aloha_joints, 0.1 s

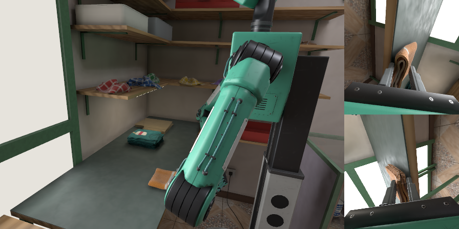R joints 32 15 -118 101 -39 -92 24, 323 22 826, 87 17 -46, -47 -2 -88, 24. L joints 21 38 -106 111 -52 -81 23, 317 115 834, 88 -13 -46, 47 2 88, 35. Torso joints 824. Base. Camera 125 858 1387, 28 -92 -28, -95 -31 5
[0.371, 0.658, -1.857, 1.937, -0.911, -1.419, 0.402, 0.32, 0.550, 0.270, -2.059, 1.758, -0.678, -1.608, 0.422, 0.22, 0.824, 0.000, 0.000, 0.000]

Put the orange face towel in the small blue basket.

[0.372, 0.656, -1.856, 1.936, -0.910, -1.418, 0.401, 0.32, 0.545, 0.268, -2.059, 1.750, -0.680, -1.606, 0.425, 0.16, 0.824, 0.000, 0.000, 0.000]
